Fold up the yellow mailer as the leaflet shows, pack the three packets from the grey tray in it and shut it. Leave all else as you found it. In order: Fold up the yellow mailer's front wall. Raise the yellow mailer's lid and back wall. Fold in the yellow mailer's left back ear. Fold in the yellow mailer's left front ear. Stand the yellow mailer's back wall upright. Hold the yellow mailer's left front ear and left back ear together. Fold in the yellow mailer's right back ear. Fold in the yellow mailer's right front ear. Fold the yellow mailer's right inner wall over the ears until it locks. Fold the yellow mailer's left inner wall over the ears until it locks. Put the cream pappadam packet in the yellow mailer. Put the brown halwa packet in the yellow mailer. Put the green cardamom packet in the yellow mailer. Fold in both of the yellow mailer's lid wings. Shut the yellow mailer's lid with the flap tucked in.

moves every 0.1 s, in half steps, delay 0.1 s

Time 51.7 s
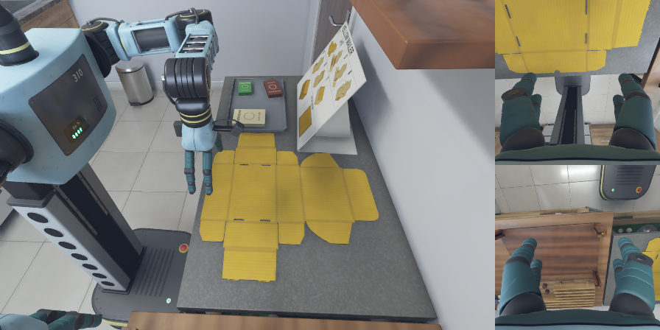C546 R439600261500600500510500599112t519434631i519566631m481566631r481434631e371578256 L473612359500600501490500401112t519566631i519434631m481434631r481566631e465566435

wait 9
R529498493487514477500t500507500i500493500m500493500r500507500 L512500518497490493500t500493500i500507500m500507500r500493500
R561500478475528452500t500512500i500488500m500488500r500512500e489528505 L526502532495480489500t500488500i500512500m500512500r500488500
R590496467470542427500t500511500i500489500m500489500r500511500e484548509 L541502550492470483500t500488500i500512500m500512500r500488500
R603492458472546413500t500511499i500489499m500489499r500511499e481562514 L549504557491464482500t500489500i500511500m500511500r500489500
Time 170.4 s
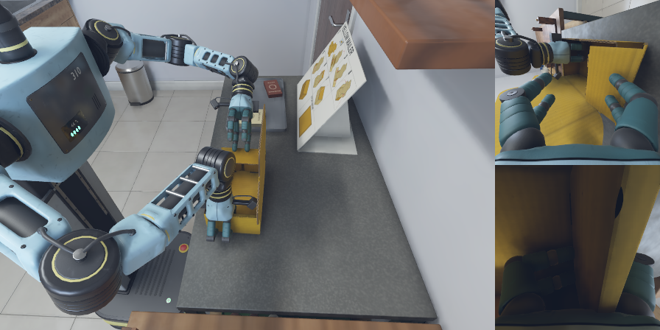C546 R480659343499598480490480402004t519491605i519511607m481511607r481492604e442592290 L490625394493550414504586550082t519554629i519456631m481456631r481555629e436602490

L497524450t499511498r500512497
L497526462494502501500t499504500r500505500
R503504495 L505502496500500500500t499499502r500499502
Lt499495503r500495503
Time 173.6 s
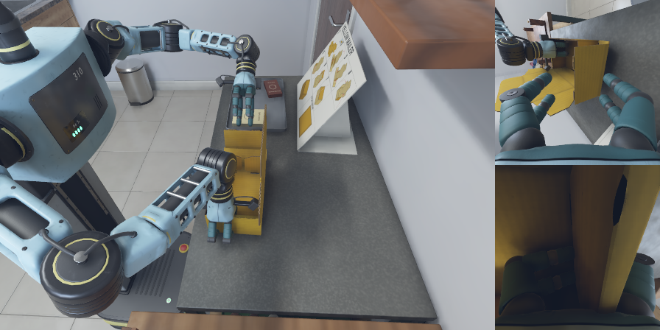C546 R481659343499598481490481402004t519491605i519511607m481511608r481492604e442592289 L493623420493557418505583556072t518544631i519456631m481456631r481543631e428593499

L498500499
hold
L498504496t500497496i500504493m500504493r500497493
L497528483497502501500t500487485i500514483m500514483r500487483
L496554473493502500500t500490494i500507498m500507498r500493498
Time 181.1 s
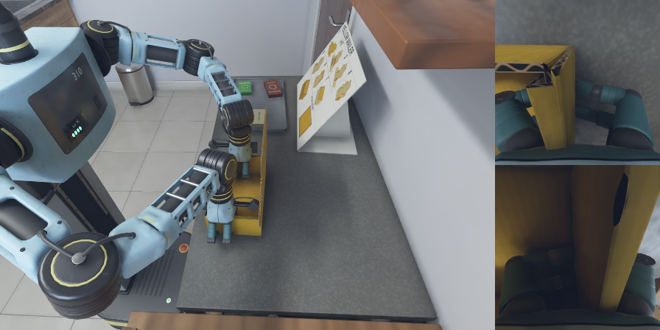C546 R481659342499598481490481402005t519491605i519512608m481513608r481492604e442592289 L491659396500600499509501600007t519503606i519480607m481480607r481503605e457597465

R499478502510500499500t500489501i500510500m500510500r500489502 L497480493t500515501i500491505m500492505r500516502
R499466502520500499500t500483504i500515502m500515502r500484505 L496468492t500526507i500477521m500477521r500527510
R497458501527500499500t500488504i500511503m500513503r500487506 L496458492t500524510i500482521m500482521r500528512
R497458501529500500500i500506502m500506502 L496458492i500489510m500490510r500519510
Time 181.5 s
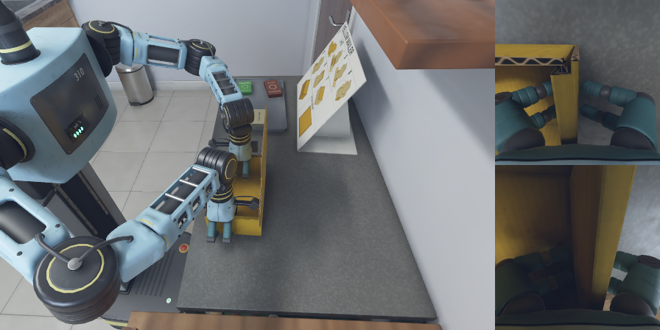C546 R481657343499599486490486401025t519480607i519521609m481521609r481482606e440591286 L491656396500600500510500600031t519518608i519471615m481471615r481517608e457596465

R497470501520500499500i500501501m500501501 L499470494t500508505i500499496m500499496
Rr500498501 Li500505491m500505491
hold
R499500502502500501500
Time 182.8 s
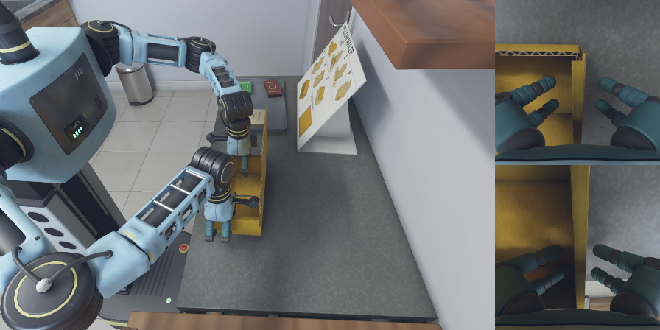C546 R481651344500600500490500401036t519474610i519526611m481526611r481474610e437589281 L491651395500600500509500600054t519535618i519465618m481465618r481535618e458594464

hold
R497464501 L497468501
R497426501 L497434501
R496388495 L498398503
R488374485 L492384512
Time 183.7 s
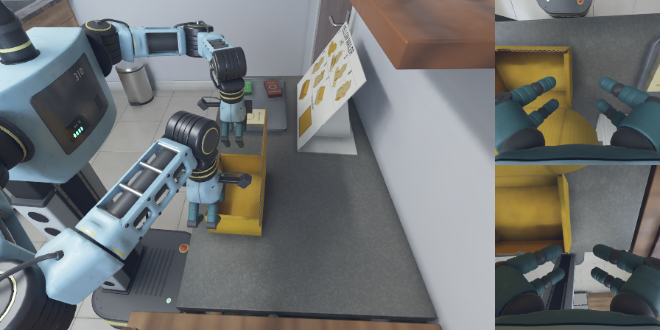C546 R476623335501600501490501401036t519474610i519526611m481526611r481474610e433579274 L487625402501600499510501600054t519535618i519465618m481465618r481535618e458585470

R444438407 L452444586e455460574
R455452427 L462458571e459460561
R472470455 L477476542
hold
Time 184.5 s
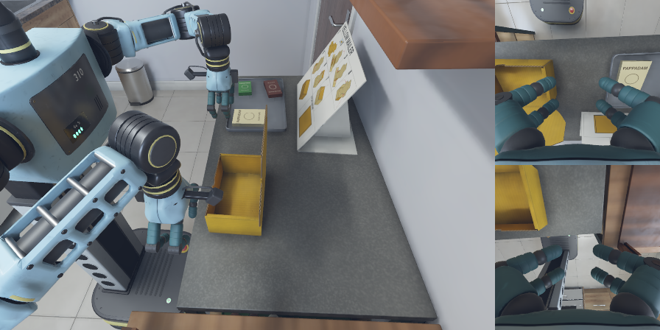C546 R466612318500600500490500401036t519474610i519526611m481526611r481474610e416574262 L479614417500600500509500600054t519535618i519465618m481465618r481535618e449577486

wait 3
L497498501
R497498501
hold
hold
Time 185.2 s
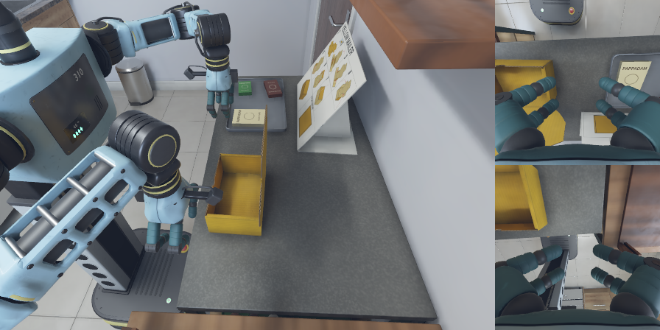C546 R466612318500600500490500401036t519474610i519526611m481526611r481474610e417574262 L479614417500600500509500600054t519535618i519465618m481465618r481535618e449577486

hold
Lt500504502i500497501m500497501r500503501
Lt500518507i500482506m500482506r500518506
Lt500538506i500460505m500460505r500540505
Lt500548496i500450496m500449496r500550496
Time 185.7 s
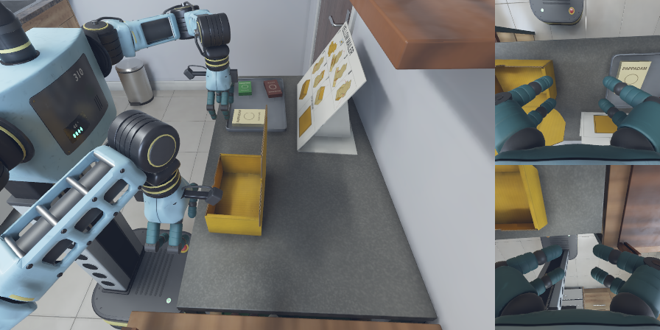C546 R466612318500600500490500401036t519474610i519526611m481526611r481474610e417574262 L479614417500600500509500600075t519547623i519455622m481456622r481545622e449577486

Lt500538489i500458489m500458489r500542489
Lt500520490i500477490m500478490r500523490
Lt500510493i500489492m500490492r500511492
Lm500495496
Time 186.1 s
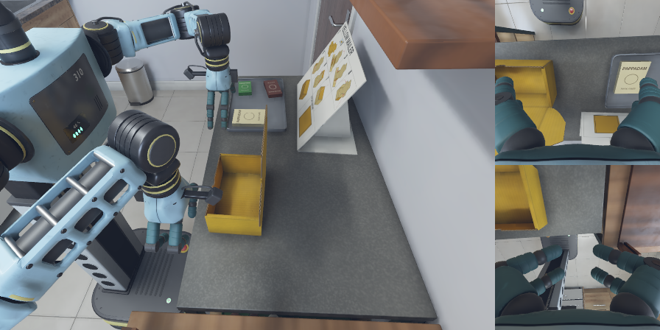C546 R466612318500600500490500401036t519474610i519526611m481526611r481474610e417574262 L479614417500600500509500600112t519589617i519409615m481410616r481591615e449577486

hold
Lt500498501i500502501m500501500r500499501
R498494503514502500500 L496496502485498504500t500487509i500506504m500513508r500494504
R496488509538506501500 L494490506466498511500t500487508
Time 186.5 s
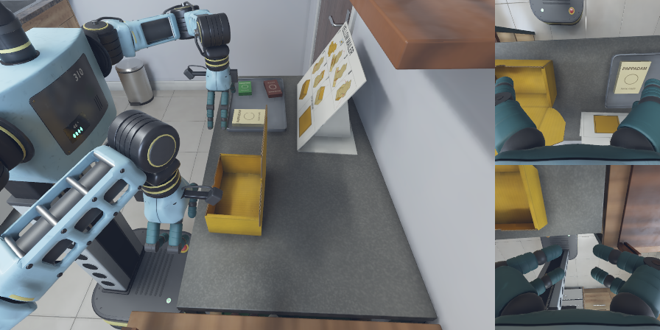C546 R466612318500600501490501401036t519474610i519526611m481526611r481474610e417574262 L479614417500600500509500600112t519591616i519411617m481410616r481590616e449577486

R495478514563512499500 L493480510442494514500t500494503i500506503m500506503
R493468517583518495500 L492470512426488513500t500497502i500505503m500503502r500495503
R495454518592524489500 L497458512415480508500i500505503r500495502
R498444518593530483500 L499450512411474503500r500496502
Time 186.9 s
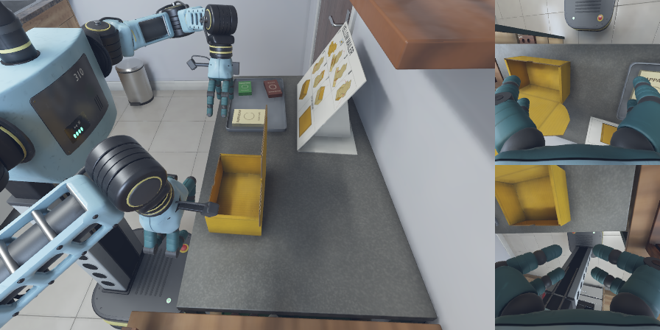C546 R465608322503592538483538409036t519474610i519526611m481526611r481474610e406575258 L478611418492593465503535593112t519581622i519417621m481419621r481583620e440579495

R503436514591538479500 L507442514410468497500
R508430510589544478500 L512436518412460491500r500499501
R517426504584548479500 L521432519417454487500
R523424501579552479500 L529432522424448485500
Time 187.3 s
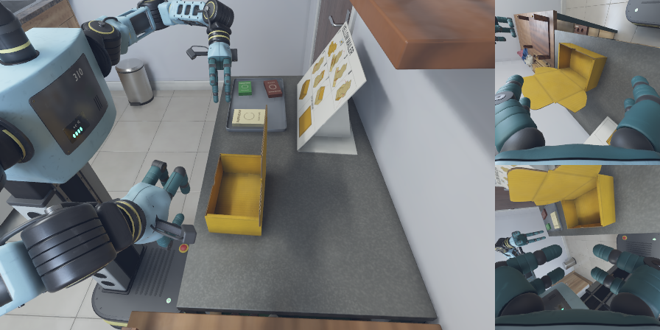C546 R467596326526558577474581447036t519474610i519526611m481526611r481474610e384573255 L479600419505562421489578561112t519580623i519420622m481420622r481580622e418576506

R538428482573558481500 L538434526432444486500
R555432458567564483500 L546440529440440486500
R571440427559572487500e457512507 L560446543448434487500
R579450404552578491500 L575456560456430490500
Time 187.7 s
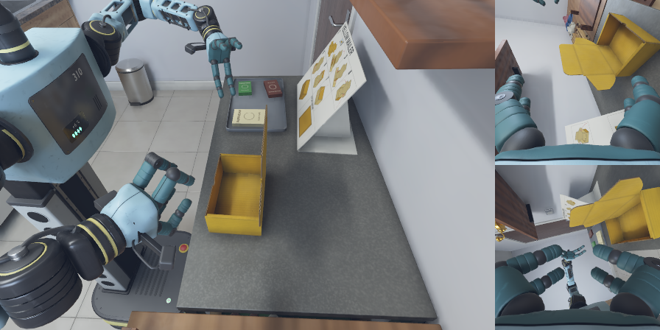C546 R475582322559519579475597496036t519474610i519526611m481526611r481474610e370569256 L487587422538525411483597520112t519580623i519420622m481420622r481580622e401568509

R578462388544580499500 L585468581465424495500
R571474384538580504500 L588480595473422501500
R561486392534574511500 L582492601481424507500
R552496405528568516500 L572504597488428514500
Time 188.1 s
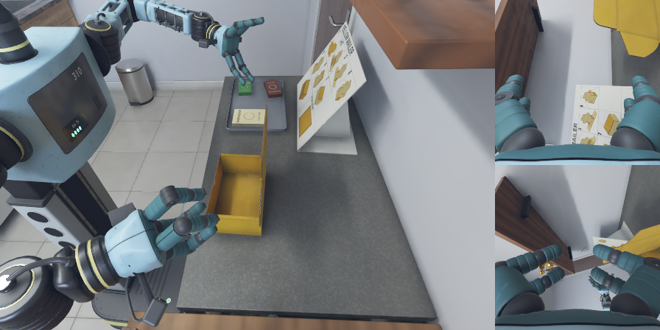C546 R489575302589501546482593532036t519474610i519526611m481526611r481474610e366572257 L503581437574507433483598491112t519580623i519420622m481420622r481580622e395569509

R545506426522560525500 L558514585494434520500
R538518451518552531500 L546524572501440527500
R529530486511540541500 L530536552508450534500
R518540517506526548500 L515548532513460542500
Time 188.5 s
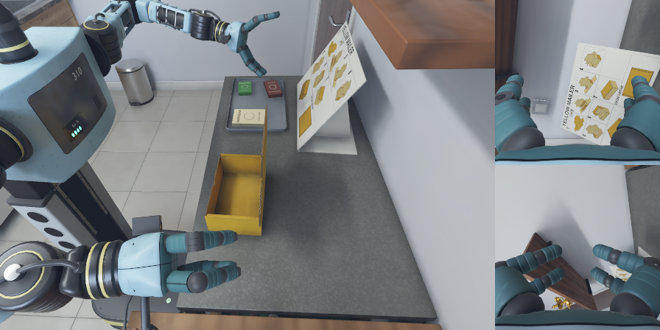C546 R498577288598511514483585550036t519474610i519526611m481526611r481474610e370570256 L514584452593517466476595481112t519580623i519420622m481420622r481580622e397571509

R504550548500514558500 L494558508517472550500
R488556572494502563500 L478564490521482558500
R467562589484490571500 L463566483526492566500
R447566597476480575500 L456568487530498571500
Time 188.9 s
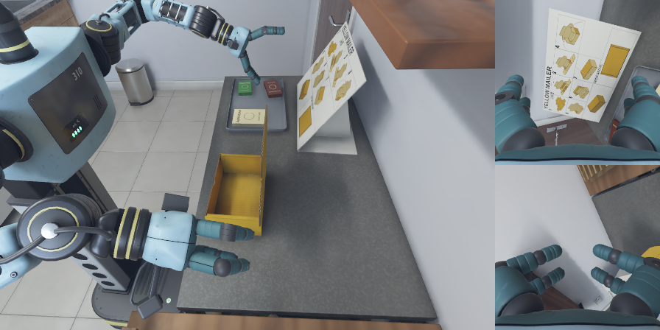C546 R498587297590544506460575552036t519474610i519526611m481526611r481474610e382571255 L514595454587547485451586485112t519580623i519420622m481420622r481580622e403571509

R439564580474478581500e609516513 L453564502530502578500e546514492
R440558549474482586500e614508521 L453560519526504583500e577520482
R446548519476486593500 L455552530523504591500e589524475
R449538504478486596500 L454546532517506596500e597526467
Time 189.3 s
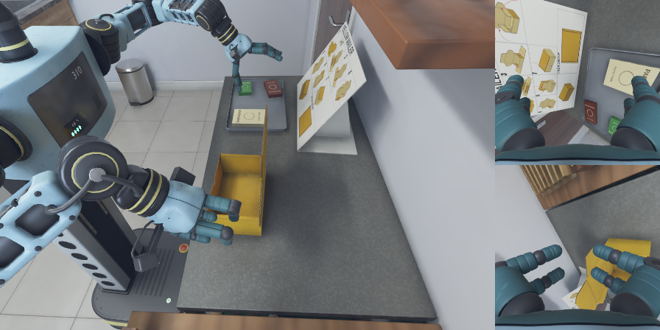C546 R488599309557582505422552535036t519474610i519526611m481526611r481474610e399574256 L505608456556583495417556499112t519580623i519420622m481420622r481580622e414573507

R458524498485488591500 L457542529512508590500e586518466
R463516497491490578500 L461544522504508577500
R475506498495494554500e558492529 L473558515500504553500
R484502499e529490517 L484576509
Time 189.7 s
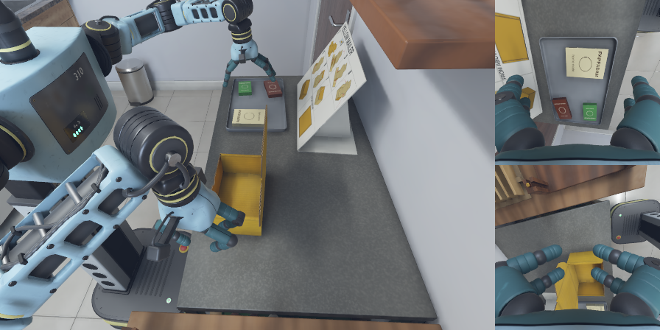C546 R479604309508600501404507526036t519474610i519526611m481526611r481474610e417574263 L497617461508600499400508506112t519580623i519420622m481420622r481580622e428577502

L493586503
R496498499499502502500 L496588499502500501500
L498574499
R501500498 L498558499
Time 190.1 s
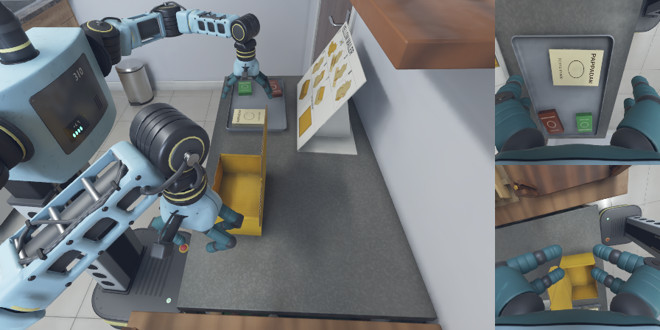C546 R478604309500600500403500525036t519474610i519526611m481526611r481474610e420573264 L496632462500600500400500506112t519580623i519420622m481420622r481580622e430580501

L498536499
hold
hold
hold
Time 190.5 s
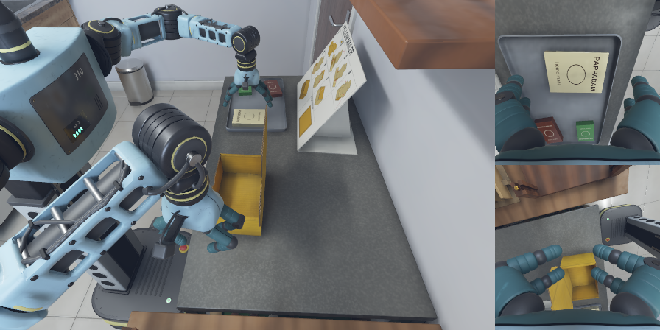C546 R478604309500600500403500526036t519474610i519526611m481526611r481474610e421573265 L496638462500600500400500506112t519580623i519420622m481420622r481580622e430582501

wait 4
R498500499 L500498500
hold
hold
hold
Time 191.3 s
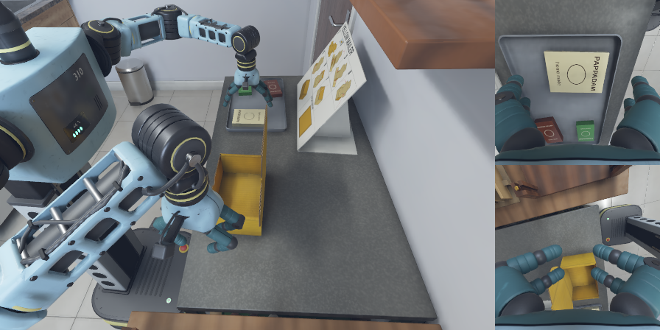C546 R478604309500600500403500526036t519474610i519526611m481526611r481474610e421573265 L496638462500600500400500506112t519580623i519420622m481420622r481580622e430582501

L499516497t500495503i500503502m500503502r500497502
L502534494t500493504i500505504m500506504r500494504
L501548496i500505504m500506504
R498500499 L501552498i500504502m500504502r500496502
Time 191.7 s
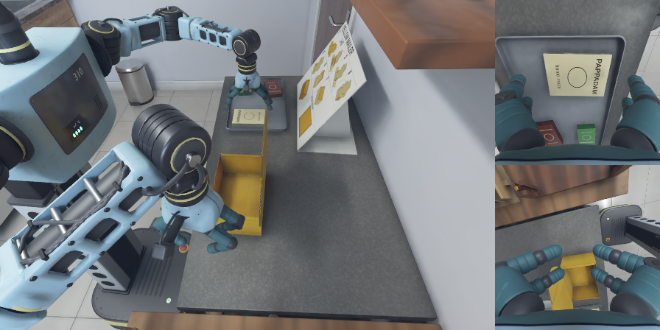C546 R478604309500600500403500526036t519474610i519526611m481526611r481474610e421573265 L497642461500600500400500506112t519575626i519423625m481423625r481577625e430583500

L498546499t500491504i500513505m500513505r500487505
L498536499t500498501i500507503m500505502r500495502
L497526501t500494502i500512505m500511504r500489504
L497518501t500504498i500495498m500495498r500505498
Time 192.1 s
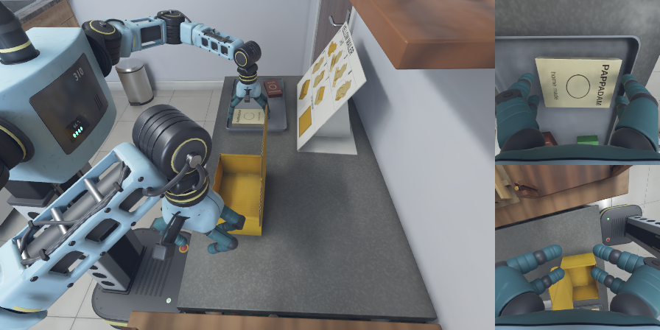C546 R479604309500600500403500526036t519474610i519526611m481526611r481474610e420573264 L497650461500600500400500506112t519570628i519432629m481432628r481568628e431585499

L500512500m500494498r500506498
L506508499t500505498i500492496r500508497
L508506498i500496498r500504499
L510504499t500501500r500501500
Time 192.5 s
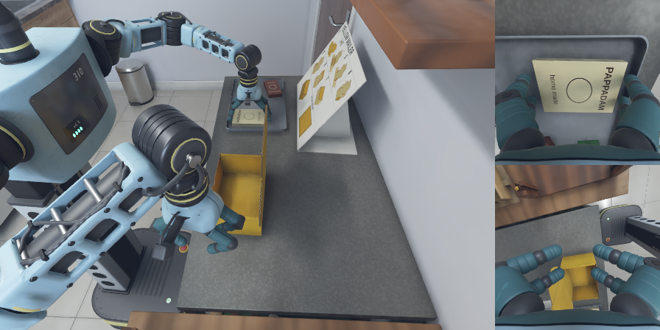C546 R479604309500600500403500526036t519474610i519526611m481526611r481474610e420573264 L498652461500600500400500506112t519573627i519427627m481427627r481573627e431586499

L506502499
hold
hold
hold
Lt500495503i500503502m500504502r500494503
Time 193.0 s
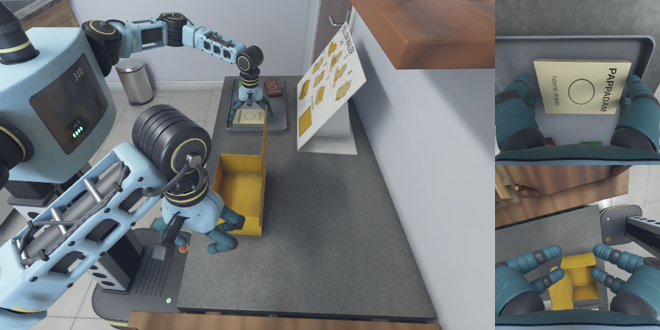C546 R478604309500600500403500526036t519474610i519526611m481526611r481474610e421573265 L499653461500600500400500506112t519574626i519426626m481427627r481574627e432587498

Li500504503m500505503r500493504
Lt500500499
Lt500502499i500505503m500504503r500494503
Li500506503m500504502r500499500
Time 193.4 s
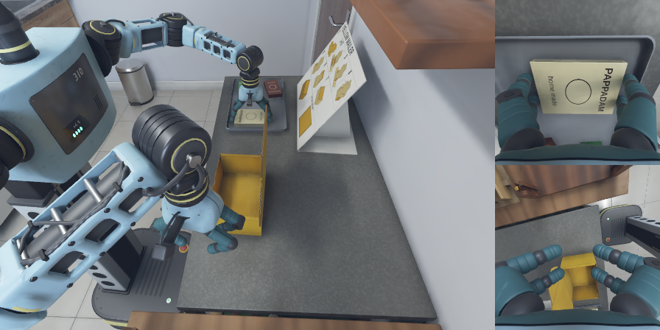C546 R479604309500600500403500526036t519474610i519526611m481526611r481474610e421573265 L499653461500600500400500506112t519571629i519429629m481431629r481569630e432587498

Li500506502m500506502r500500499
Lt500497501i500505502m500506502r500494502
Lt500488504i500518505m500519505r500479506
L497500501t500479506i500532506m500533506r500464508
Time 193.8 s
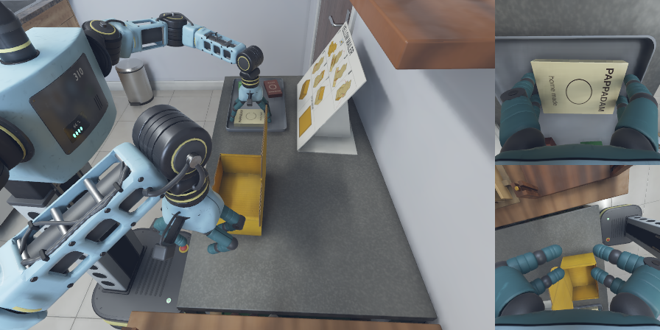C546 R479604309500600500403500526036t519474610i519526611m481526611r481474610e421573265 L499653461500600500400500506112t519571628i519434631m481434631r481569629e432587498

Lt500477506i500539505m500540505r500458507
Lm500540505
Li500539504r500459506
Lt500480505
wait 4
L497496501
L497488501
L497474501
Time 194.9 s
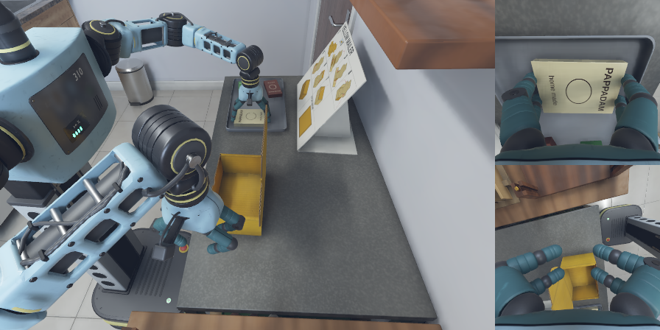C546 R478604308500600500403500526036t519474610i519526611m481526611r481474610e421573265 L499652461500600500400500506112t519568629i519436632m481436631r481568630e432587498

L498458499
L498436496500502500500
L498416492500510500500
L492414468500542500500e512478496
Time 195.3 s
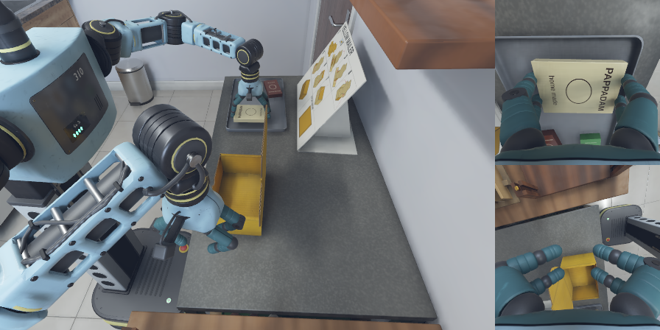C546 R479604309500600500403500526036t519474610i519526611m481526611r481474610e420573264 L499646461500600500400500506112t519568629i519436632m481436632r481568630e432585499

L487424441500578500500e526482486
L483442418502608501500e532490481
L480458407501620503500e540500474
L480470404501624503500e542502470
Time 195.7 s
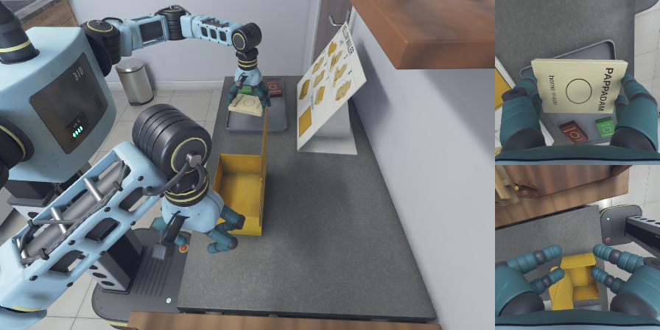C546 R479604309500600500403500526036t519474610i519526611m481526611r481474610e420573264 L497632452501600500410501544112t519568629i519436632m481436632r481568630e435582498

L481474403499624502500
L481476396500618500500
L482476384500606500500
L485484369500576500500
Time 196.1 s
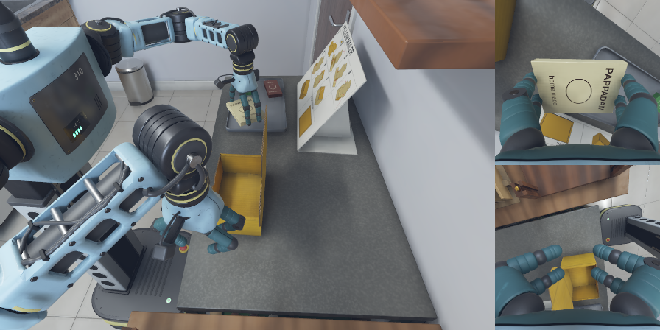C546 R479604309500600500403500526036t519474610i519526611m481526611r481474610e420573264 L494627435500600500466500594112t519568629i519436632m481436632r481568630e443582491

L490490361499544502500
L493496356497520501500e570502400
L495498354498510499500
L495498354498506499500
